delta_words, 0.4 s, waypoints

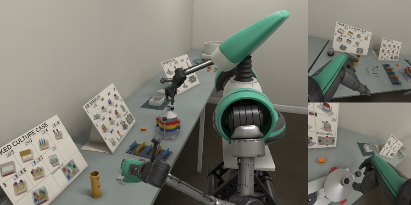R 92 639 1659, 1 100 1, -38 -1 92, 30, tips 15 16 124, 15 78 125, 6 44 74, -10 40 66, -22 39 59. L -63 586 878, 16 57 81, 98 1 -19, 68, tips 15 9 124, 15 -103 125, 6 -44 74, -10 -40 66, -21 -39 60. Base. Camera 828, 0 36 93, 100 1 0

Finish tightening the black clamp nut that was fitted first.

R left 10 near 31 ccw 25 open 1t500500500i500500500m500500500r500500500l500500500 L close 1t500500500i500500500m500500500r500500500l500500500 B500500500
